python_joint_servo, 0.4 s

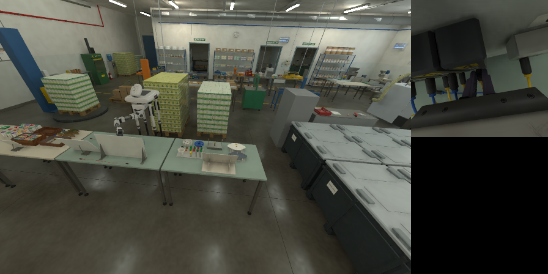R joints 35 95 -91 77 76 -70 46, 948 37 104, 47 0 -89, 0 -100 0, 13. Torso joints 606. Base. Camera 2367 1304 1331, -83 -6 -55, -10 99 3
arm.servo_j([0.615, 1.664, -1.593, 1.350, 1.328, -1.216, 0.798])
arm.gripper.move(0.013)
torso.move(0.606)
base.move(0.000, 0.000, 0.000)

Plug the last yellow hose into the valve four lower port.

arm.servo_j([0.616, 1.663, -1.593, 1.353, 1.326, -1.216, 0.800])
arm.gripper.move(0.025)
